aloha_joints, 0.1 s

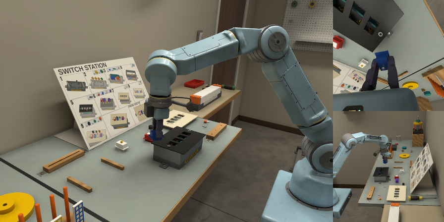R joints -20 32 28 81 -39 83 -28, 496 339 119, 1 1 -100, -81 59 0, 21. Torso joints 405. Camera 125 903 437, 49 -80 -34, -84 -54 5
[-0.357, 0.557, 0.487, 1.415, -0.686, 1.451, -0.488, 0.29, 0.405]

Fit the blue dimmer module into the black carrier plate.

[-0.340, 0.474, 0.416, 1.473, -0.614, 1.464, -0.219, 0.01, 0.405]
